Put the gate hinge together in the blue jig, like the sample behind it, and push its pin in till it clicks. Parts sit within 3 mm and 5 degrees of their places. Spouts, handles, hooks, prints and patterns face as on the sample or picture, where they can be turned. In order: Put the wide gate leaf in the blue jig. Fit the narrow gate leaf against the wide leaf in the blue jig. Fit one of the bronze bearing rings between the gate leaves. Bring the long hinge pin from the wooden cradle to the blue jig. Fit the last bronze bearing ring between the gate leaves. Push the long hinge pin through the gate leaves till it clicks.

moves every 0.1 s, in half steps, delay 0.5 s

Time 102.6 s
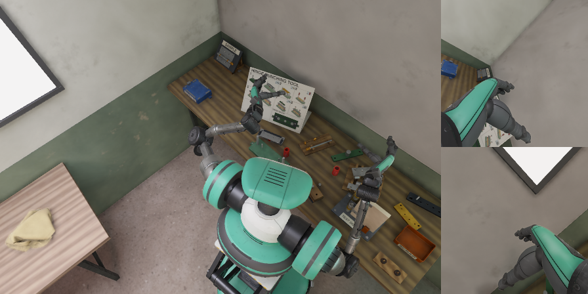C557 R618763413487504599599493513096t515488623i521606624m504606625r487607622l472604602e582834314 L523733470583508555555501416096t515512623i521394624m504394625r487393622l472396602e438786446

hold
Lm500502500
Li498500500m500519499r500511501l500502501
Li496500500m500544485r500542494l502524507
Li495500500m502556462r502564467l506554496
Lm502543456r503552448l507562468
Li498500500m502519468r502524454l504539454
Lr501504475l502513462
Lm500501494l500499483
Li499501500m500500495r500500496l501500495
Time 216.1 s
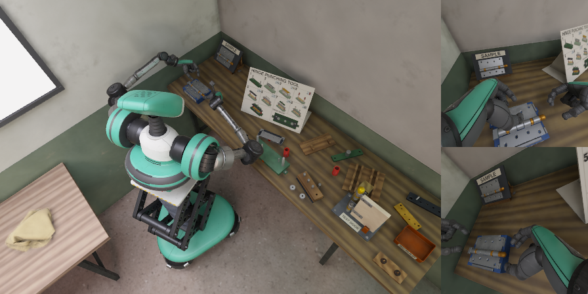C557 R440827551431551552572538559042t515518625i524576625m506575625r490541565l478540559e498812438 L420815579537583458425500434017t515475624i515431625m506456574r490460566l478461559e323784526

hold
R500498500 L500500500
hold
hold
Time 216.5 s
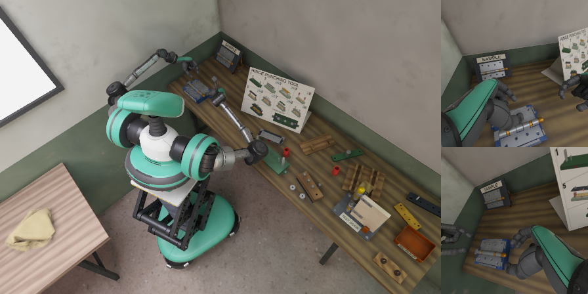C557 R443816546431551551571538559040t515519625i524574625m506575625r490541566l478540559e502808436 L419811579537583458425500434017t515475624i515431625m506456574r490460566l478461559e323783526

hold
hold
hold
hold
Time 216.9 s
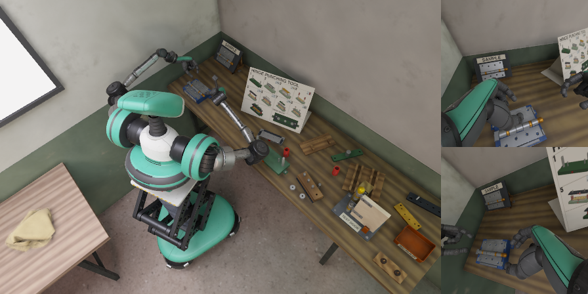C557 R444814546431551551571538559040t515519625i524574625m506575625r490541566l478540559e502808436 L419811579537583458425500434017t515475624i515431625m506456574r490460566l478461559e323783526

hold
hold
hold
hold
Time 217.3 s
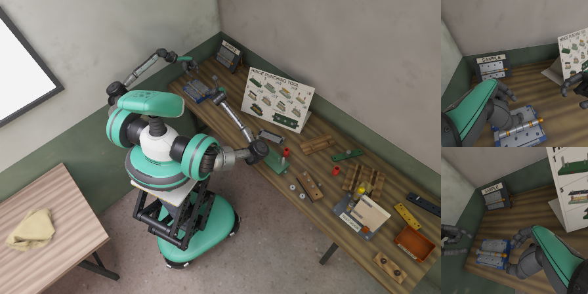C557 R444814546431551551571538559040t515519625i524574625m506575625r490541566l478540559e502808436 L420811579537583458425500434017t515475624i515431625m506456574r490460566l478461559e323783526

hold
hold
hold
hold
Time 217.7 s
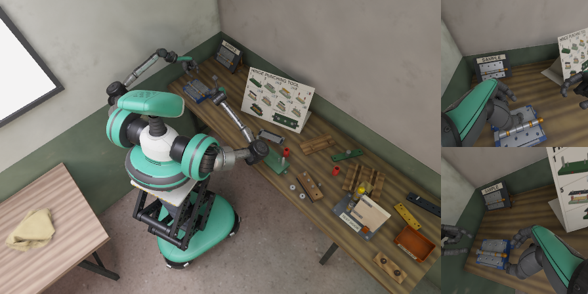C557 R444814546430551551571538559040t515519625i524574625m506575625r490541566l478540559e502808436 L420811579537583458425500434017t515475624i515431625m506456574r490460566l478461559e323783526

done
